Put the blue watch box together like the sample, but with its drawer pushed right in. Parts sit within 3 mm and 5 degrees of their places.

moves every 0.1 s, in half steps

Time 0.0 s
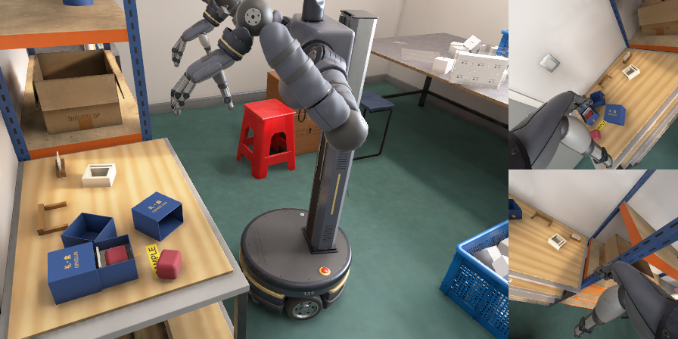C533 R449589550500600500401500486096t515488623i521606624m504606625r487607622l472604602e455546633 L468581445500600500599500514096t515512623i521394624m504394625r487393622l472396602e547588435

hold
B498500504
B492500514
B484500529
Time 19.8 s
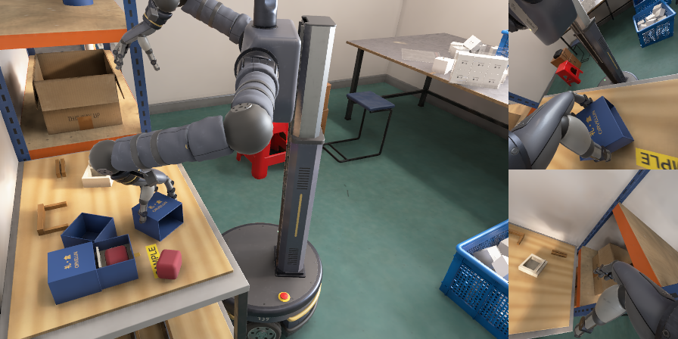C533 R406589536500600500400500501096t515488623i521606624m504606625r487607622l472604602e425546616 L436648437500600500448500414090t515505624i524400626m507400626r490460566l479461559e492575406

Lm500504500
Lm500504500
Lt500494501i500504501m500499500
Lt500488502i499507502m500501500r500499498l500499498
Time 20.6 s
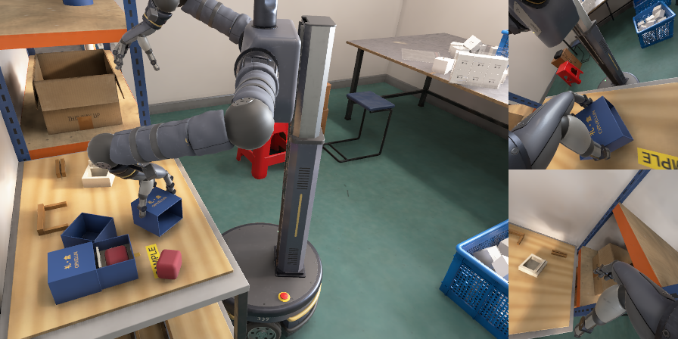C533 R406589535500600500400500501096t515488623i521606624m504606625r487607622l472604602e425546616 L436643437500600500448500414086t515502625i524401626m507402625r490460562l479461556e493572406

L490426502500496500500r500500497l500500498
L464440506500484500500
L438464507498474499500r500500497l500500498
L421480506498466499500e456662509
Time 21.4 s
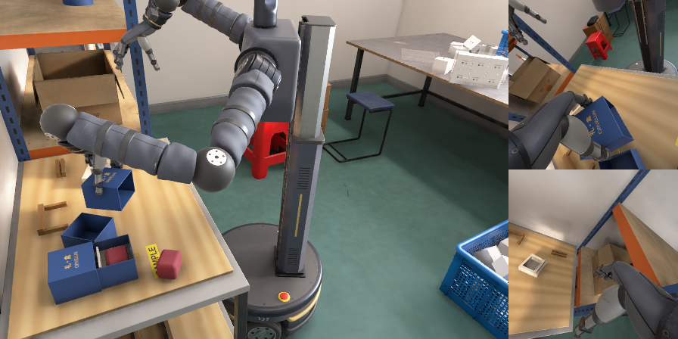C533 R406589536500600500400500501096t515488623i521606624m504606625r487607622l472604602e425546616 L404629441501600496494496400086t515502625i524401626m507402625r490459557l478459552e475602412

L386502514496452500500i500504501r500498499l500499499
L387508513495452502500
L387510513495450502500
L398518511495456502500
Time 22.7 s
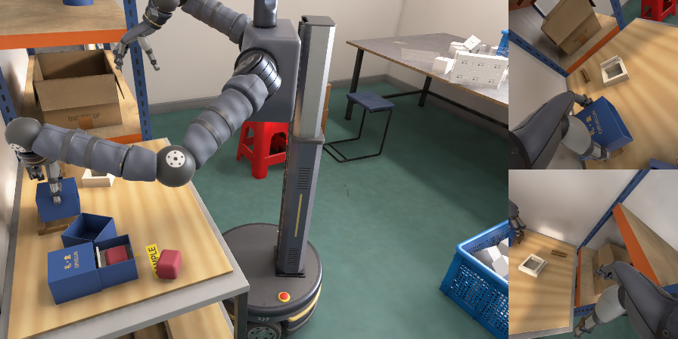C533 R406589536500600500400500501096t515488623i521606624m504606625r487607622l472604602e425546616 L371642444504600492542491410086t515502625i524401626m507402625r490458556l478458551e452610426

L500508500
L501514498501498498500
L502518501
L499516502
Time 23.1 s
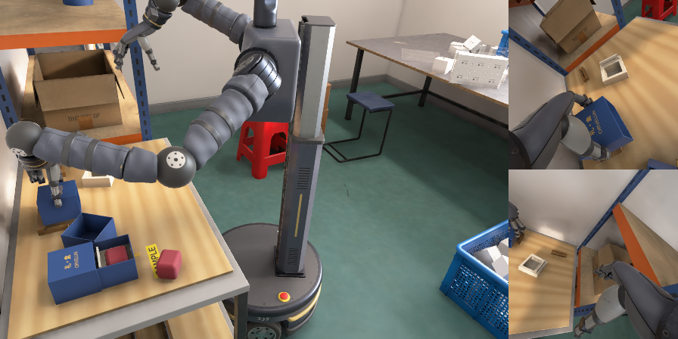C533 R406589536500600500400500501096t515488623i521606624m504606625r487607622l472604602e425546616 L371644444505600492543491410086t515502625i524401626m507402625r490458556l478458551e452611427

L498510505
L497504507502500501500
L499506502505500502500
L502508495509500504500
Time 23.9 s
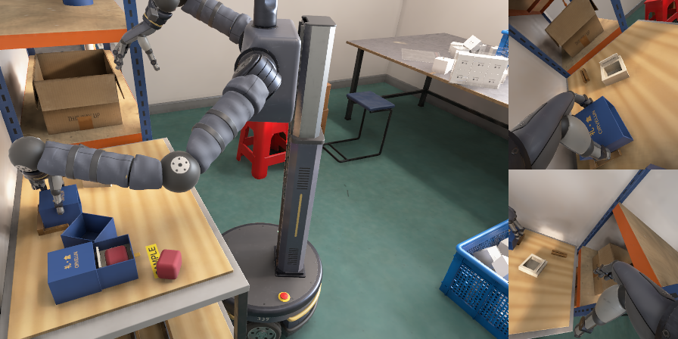C533 R406589535500600500400500501096t515488623i521606624m504606625r487607622l472604602e425546616 L371649444501600501543500410086t515503625i524401626m507402625r490458556l478458551e454613426

hold
L500500500t500495501i500502500m500503500
L500498500t501500500i500501500m500501500
Lt500501500i500498500m500498500
L500496500t500502500m500497500
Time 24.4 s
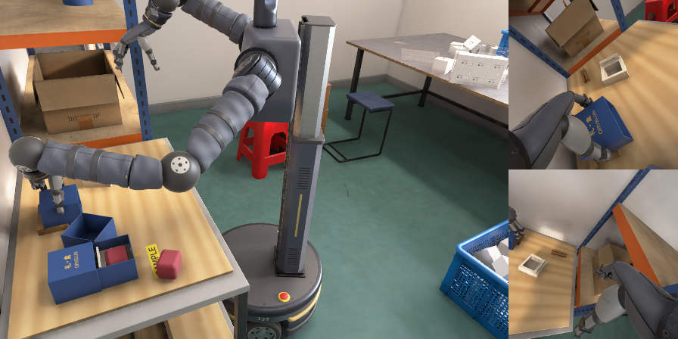C533 R406589536500600500400500501096t515488623i521606624m504606625r487607622l472604602e425546616 L371648444501600501543500410088t515504625i524401626m507402625r490458556l478458551e454613426

L502482501t500502500i500497500m500497500
L504464500
L518446490500502500500t500501500m500498500r500500501l500500501
L536440479501508498500t500502500r500500503
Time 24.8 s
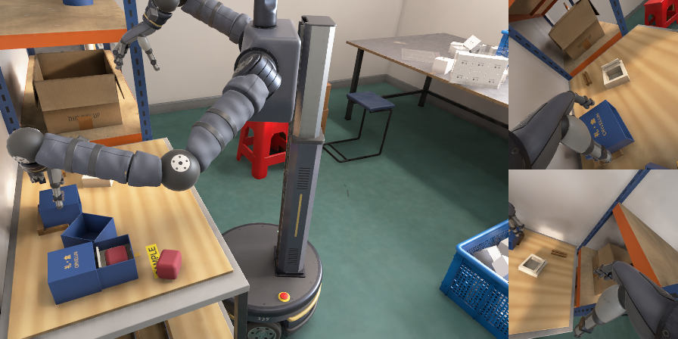C533 R406589536500600500400500501096t515488623i521606624m504606625r487607622l472604602e425546616 L373641443501600501542500409093t515507625i524399626m507398625r490458556l478458551e455611425

L563458463502512495500r500501503l501502505
L584484450503516493500t500502499r500502507l500501503
L593500443503518493500l501503504e568478456
L595502444501520494500r500500504l501502503
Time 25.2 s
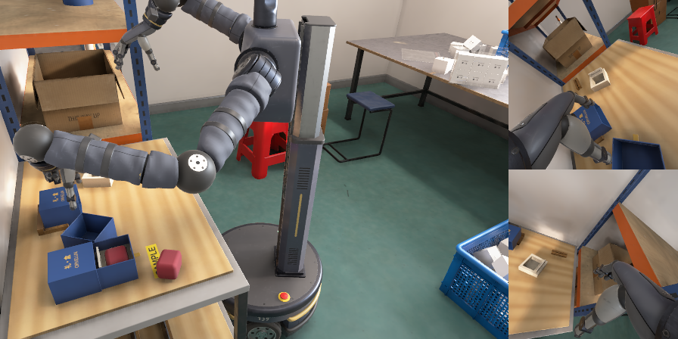C533 R406589535500600500400500501096t515488623i521606624m504606625r487607622l472604602e425546616 L389636434505600502532500405095t515509624i524399626m507397625r490460563l478460556e466607417

L595502444501520492500r500500502l501501503
L594502446501518492500r500500502
L594506446501518492500i500498499
L595506444501520492500l500499501
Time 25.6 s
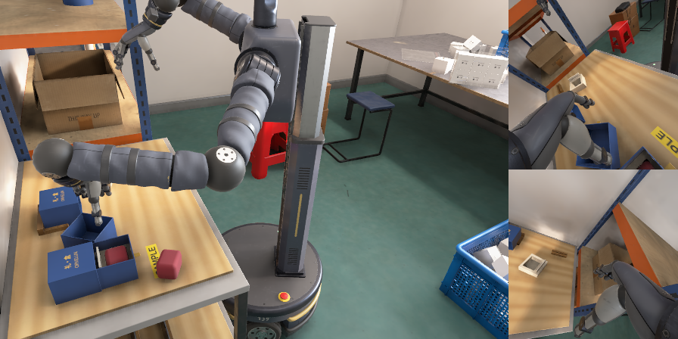C533 R406589536500600500400500501096t515488623i521606624m504606625r487607622l472604602e425546616 L407636423510600501520499402096t515509624i524399626m507397625r490460566l479462558e482599409

L595506444501520492500e564400474
L594508446501520492500e552358482
L594508448501518492500e529352498
L591506449499518493500
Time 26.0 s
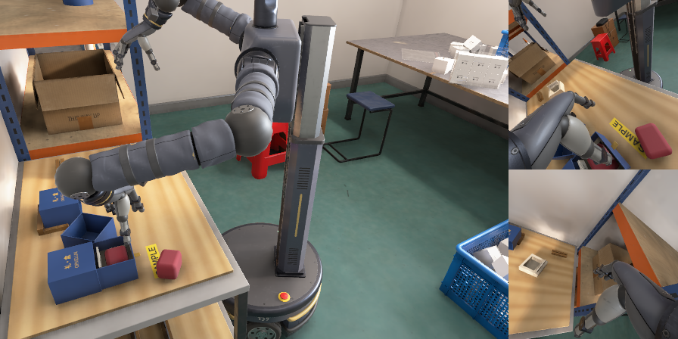C533 R406588535500600500400500501096t515488623i521606624m504606625r487607622l472604602e425546616 L431639410516599501503500400095t515509624i524401626m507397625r490460566l479461559e492572406

L587506449499516493500
L578508454501516494500
L559506465500512496500
L538502478499508497500
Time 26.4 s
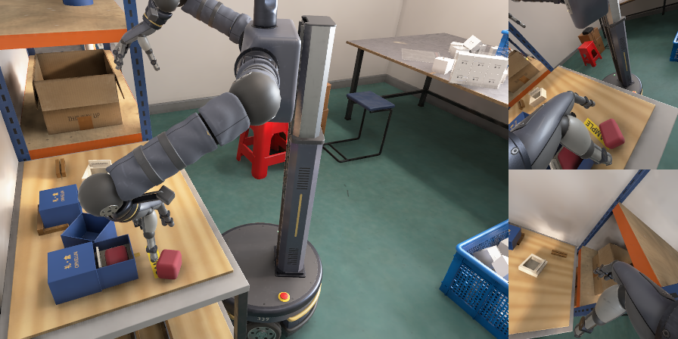C533 R406589535500600500400500501096t515488623i521606624m504606625r487607622l472604602e425546616 L448640400520598498492500400095t515509624i524401626m507397625r490460566l479461559e495560408

L518502490
L505500498501502498500
hold
hold
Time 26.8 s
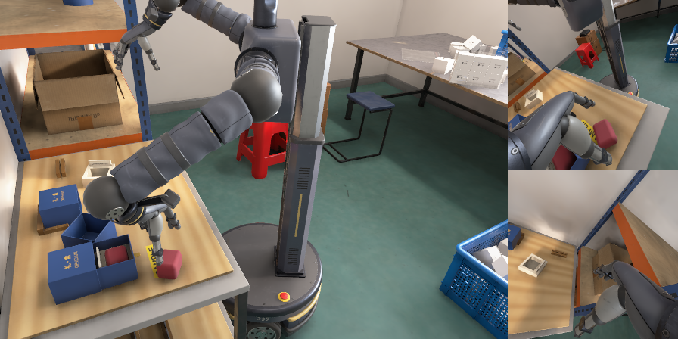C533 R406589536500600500400500501096t515488623i521606624m504606625r487607622l472604602e425546616 L450640399521598498490500400095t515509624i524401626m507397625r490460566l479461559e495559408

L500516500t500492501i500499499m500504500
L499532502t500486501i500506499m500512500
L499548502t500493501m500512500
L498556499t500496500i500505498m500505500
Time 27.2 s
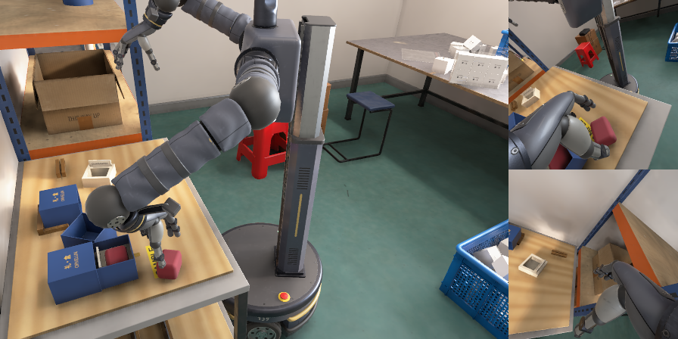C533 R406589536500600500400500501096t515488623i521606624m504606625r487607622l472604602e425546616 L450645399521598498490500400078t515499625i523406627m507405625r490460566l479461559e495564407

L500548500i500495499
L500532500t500493500i500497500m500502500r500500499l500500499
L502514501t500498500i500504500r500501500l500500501
Lt500498500i500503500m500502500r500501500l500500501
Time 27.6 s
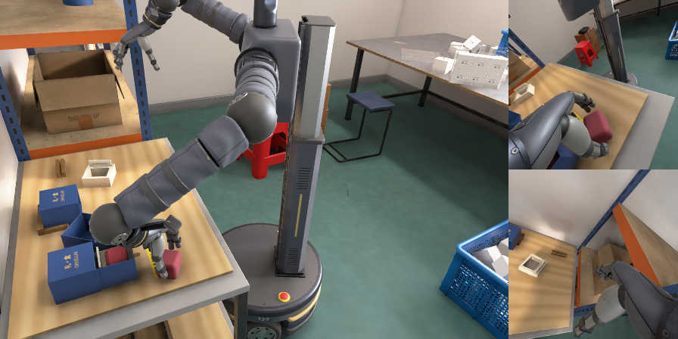C533 R406589535500600500400500501096t515488623i521606624m504606625r487607622l472604602e425546616 L450654399521598498490500400071t515495625i523406626m507410625r490460566l479461559e494569406

Lt500494500i500505500m500504500r500500498l500500499
Lt500501500i501500500m500501500r500499500l501500500
Lt500497500i500503500m500503500r500499500l500500499
Lt500497500i500504500m500505500r500500501l500500501
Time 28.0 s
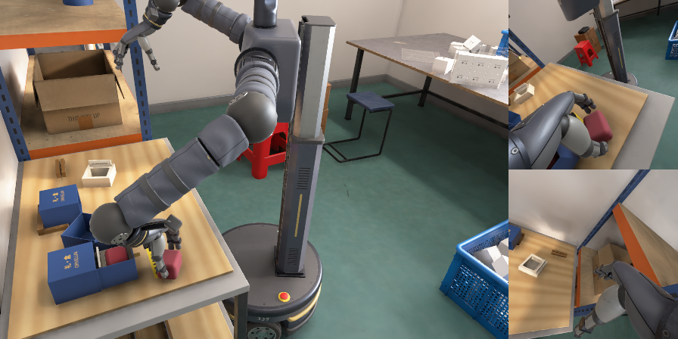C533 R406589535500600500400500501096t515488623i521606624m504606625r487607622l472604602e425546616 L450654399521598498490500400065t515492625i524411626m507413625r490459565l479461559e494569406

Lt500497500
Lt500497500i500504500m500505500
Lt500497500i500504500m500505500
Li500504500m500505500
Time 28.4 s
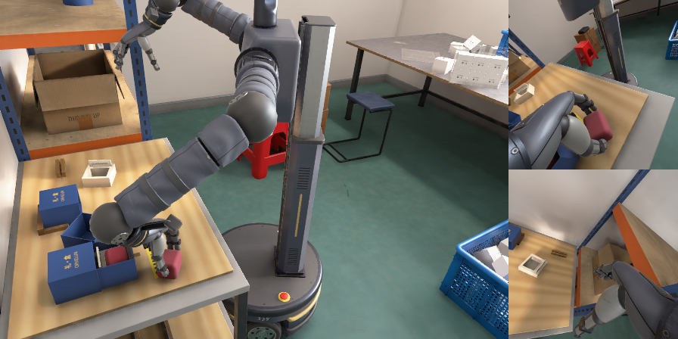C533 R406589536500600500400500501096t515488623i521606624m504606625r487607622l472604602e425546616 L450654399521598498490500400056t516489625i524416626m507419626r490460566l479461560e494569406

Lt500497500i500505500m500505500
Lt499501500i500505500m500500499
Li500505500m500499500
Li500505500
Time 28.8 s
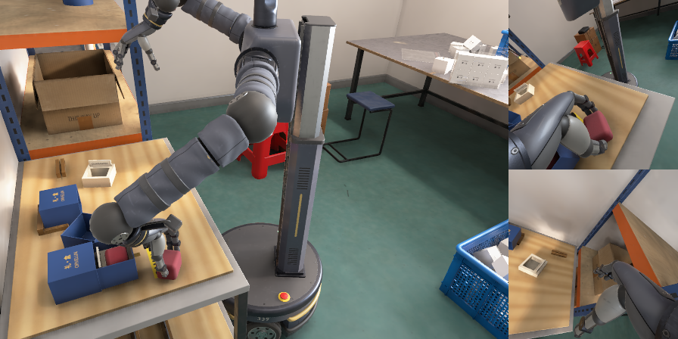C533 R406589536500600500400500501096t515488623i521606624m504606625r487607622l472604602e425546616 L450654399521598498490500400055t515490625i524421626m507420625r490460566l479461560e494569406

Lt500497500i500501500m500502500
Lt501491499i500502499m500505499r500500499l500500498
Lt501486499i499503500m500506499r500500497l501500497
Lt501488499i499505499
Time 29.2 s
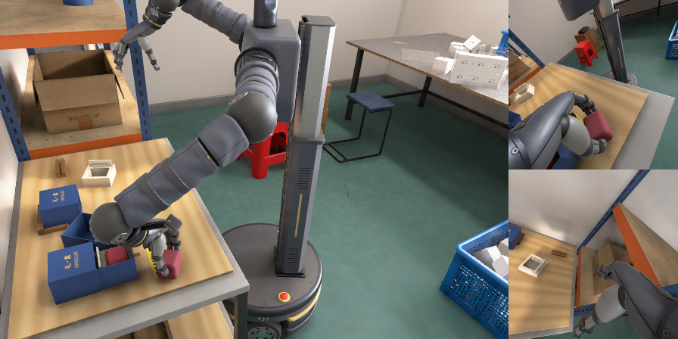C533 R406589536500600500400500501096t515488623i521606624m504606625r487607622l472604602e425546616 L450654399521598498490500400052t515488624i524421625m507421625r490460564l479461558e494569406

L500498500t501488499i499507499m499507499r500500497l501499497
L500482500r500500497
L497464503r500500497l500500498
L489446515500506500500r500500497l500500498e501462507
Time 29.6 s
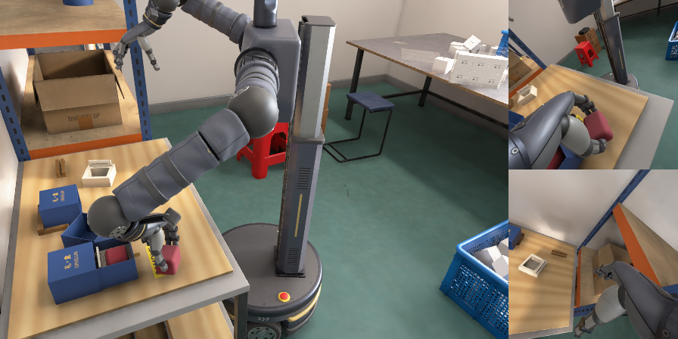C533 R406589535500600500400500501096t515488623i521606624m504606625r487607622l472604602e425546616 L450650399521598498490500400051t515488625i523422625m506422625r490460561l479460555e494567406

L478438530500512500500e498470505
L457456557500524500500r500499497l500499498
L441480579501534498500
L438494584501536498500
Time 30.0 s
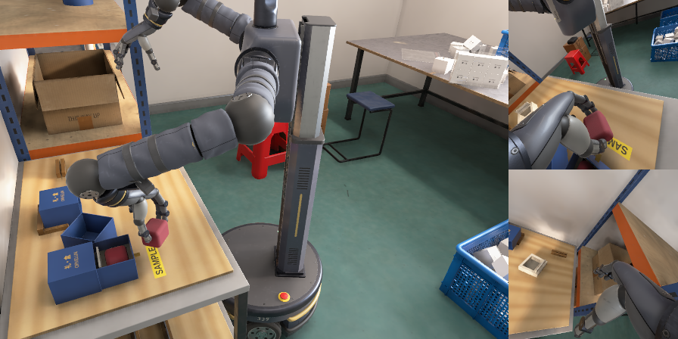C533 R406588536500600500400500501096t515488623i521606624m504606625r487607622l472604602e425546616 L441641411520598495473500404051t515488625i523422625m506422625r491459557l479459552e492570406

L439496578500534500500t500488499r499499499l500499498e464672508
L445494568499530502500e443616518
L450492563499526502500e438540516
L457494557500522500500r500498499e444504512
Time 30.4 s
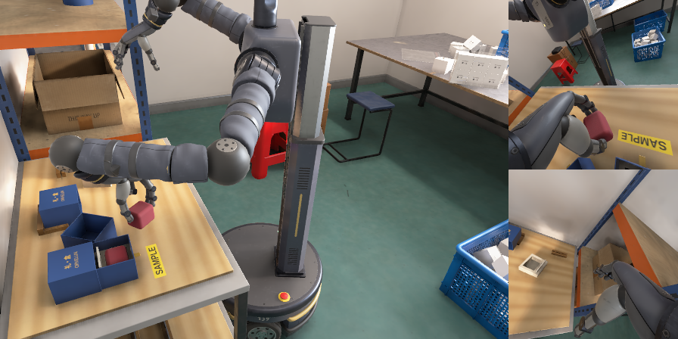C533 R406589535500600500400500501096t515488623i521606624m504606625r487607622l472604602e425545616 L428640427518598489450500413051t515488625i523422625m506422625r490458556l478458551e482595408

L457494557502524501500e439496514
L449496565502528501500e425492521
L442496575500532500500e417488528
L436496583499536502500e408486538
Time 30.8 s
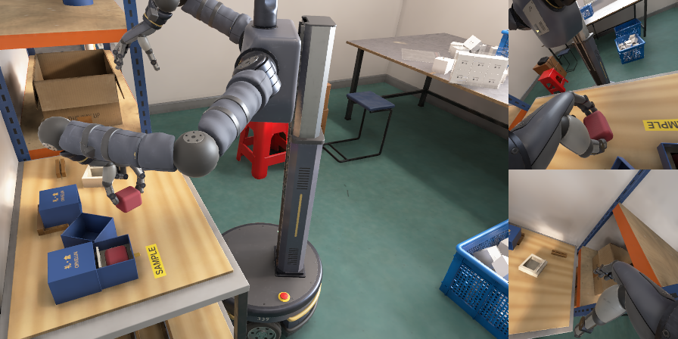C533 R406588535500600500400500501096t515488623i521606624m504606625r487607622l472604602e425545616 L416639441516598486432500427051t515488625i523422625m506422625r490457556l478458550e466593413

L435496587501538503500e402482548
L434498589502538501500e401484559
L434502589500538500500e403482568
L435504587500538500500e406478578
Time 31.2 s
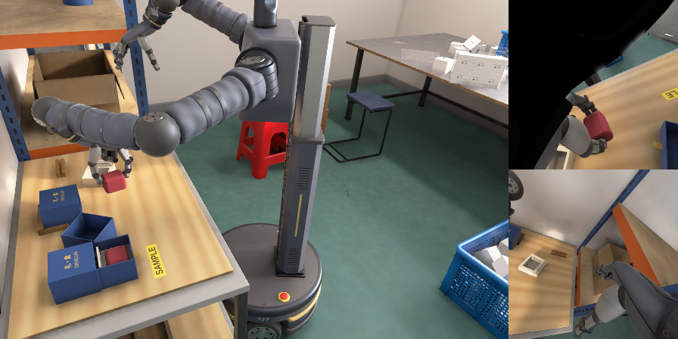C533 R406589535500600500400500501096t515488623i521606624m504606625r487607622l472604602e425545616 L401639460511598482414500449051t515488625i523422625m506422625r490457556l478458550e445590425

L435502587499538502500e414474584
L434504589501538503500e418476595
L435504587502538501500e425474604
L440504580500536500500t499488499m501506499e436472607
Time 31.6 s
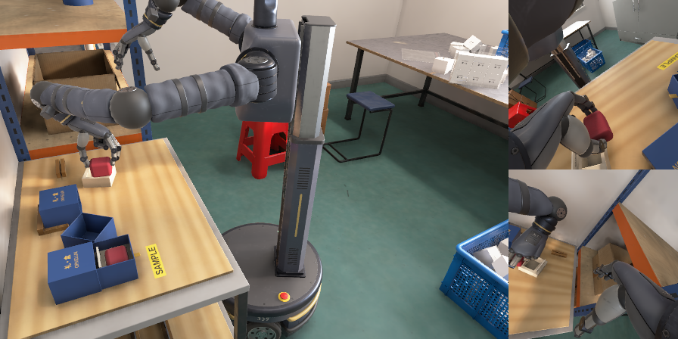C533 R406589536500600500400500501096t515488623i521606624m504606625r487607622l472604602e425545616 L386640479506598480403501476051t515488625i523422625m506422625r490457556l478458550e427584446

L447506568499530502500e451478599
L468514542501518503500e471488564
L487522518501508503500e486494531
L497516503e494490513
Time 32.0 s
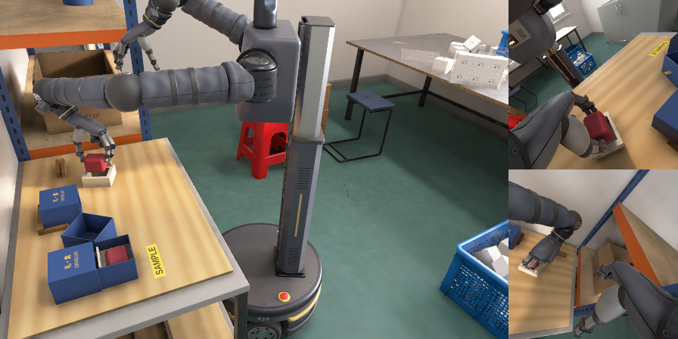C533 R406589536500600500400500501096t515488623i521606624m504606625r487607622l472604602e425546616 L380643487503598479401500488051t514488625i523422625m507422626r490457556l478458550e419581461

L500506500
L502502501500500500500
hold
hold
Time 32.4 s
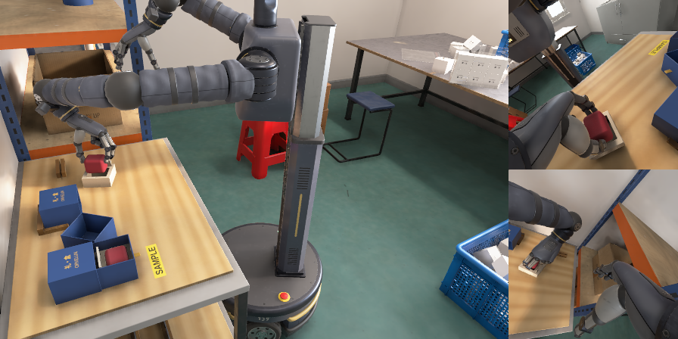C533 R406589536500600500400500501096t515488623i521606624m504606625r487607622l472604602e425545616 L380644487502598479401500488051t514488625i523422625m507422626r490457556l478458550e419580462

Lt502488499m499507498
L501500498
L502504496503500499500
L502510495505500498500
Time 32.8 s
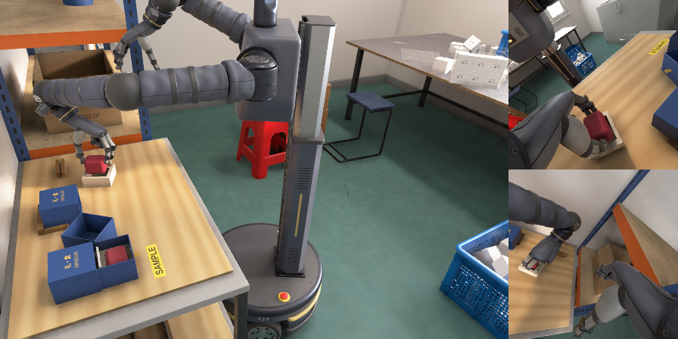C533 R406589536500600500400500501096t515488623i521606624m504606625r487607622l472604602e425545616 L380645487503598481401500488051t515488625i523422625m506422625r490457556l478458550e419580461

L502514496
L501520498
L502526501
L501526503
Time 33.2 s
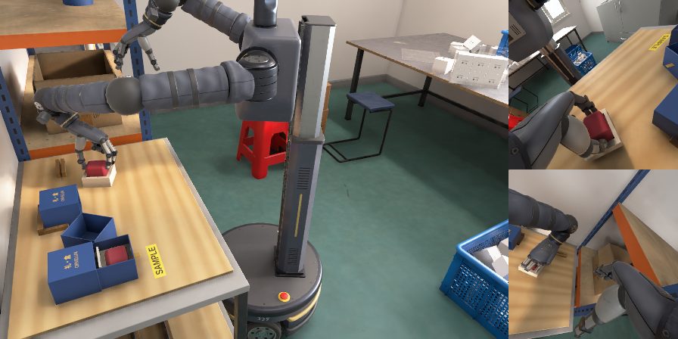C533 R406589536500600500400500501096t515488623i521606624m504606625r487607622l472604602e425545616 L381650486503598482401501488051t515488625i523422625m506422625r490457556l478458550e419583461

L499518502
L500508500
hold
Lt499487499i500506500m500506499
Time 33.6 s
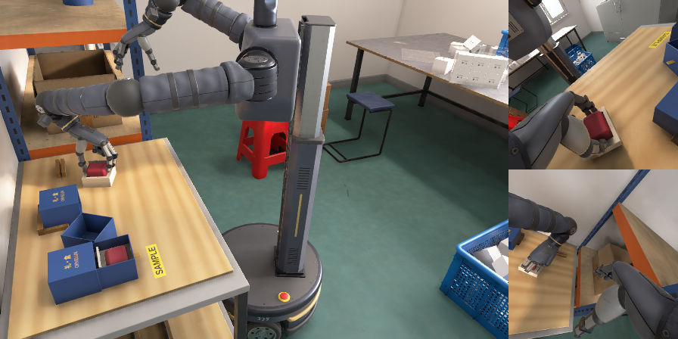C533 R406589536500600500400500501096t515488623i521606624m504606625r487607622l472604602e425545616 L380651486503598482401501488051t515488625i523422625m506422625r490457556l478458550e419584462

hold
L500500500
Lt500491499i500504499m500505499
L500498500t501498500i500501500m500501500
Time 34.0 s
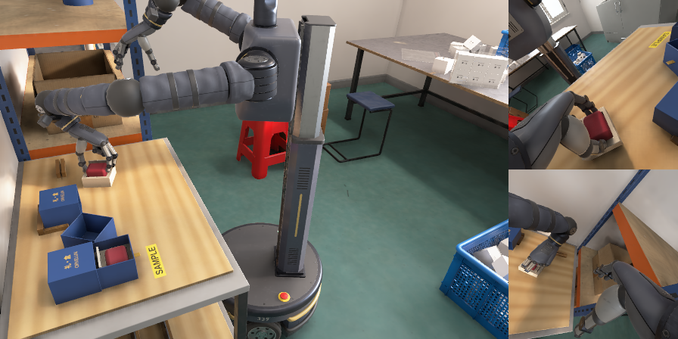C533 R406589536500600500400500501096t515488623i521606624m504606625r487607622l472604602e425545616 L380651486503598482401501488051t514488625i524422625m506422625r490457556l478458550e419584462

Lt501501500i500499500m500499500
Lt501502500i500497500m500498500
Lt500503500i500496500m500497500
Lt500504500i500495500m500495500
